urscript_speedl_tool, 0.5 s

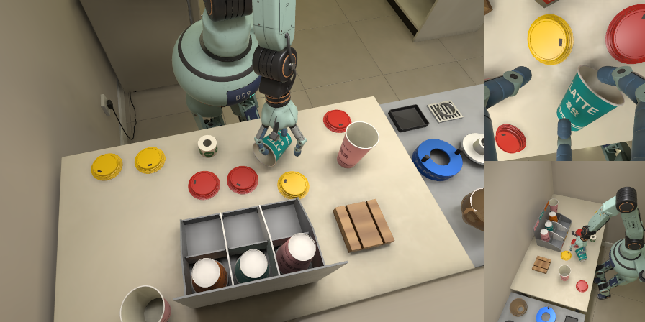R 114 707 442, 16 96 -24, -73 28 62, 81, tips 0 -48 147, 42 24 147, -42 24 146. Base. Camera 823, 0 88 48, 100 0 0

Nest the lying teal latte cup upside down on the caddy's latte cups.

speedl(in_tool([-0.089, -0.050, 0.048, -0.07, 0.58, -0.42]), a=5)
rq_move(109)
set_thumb([0.000, 0.000, 0.000])
set_index([0.000, 0.000, 0.000])
set_middle([0.000, 0.000, 0.000])
set_base([0.000, 0.000, 0.000])
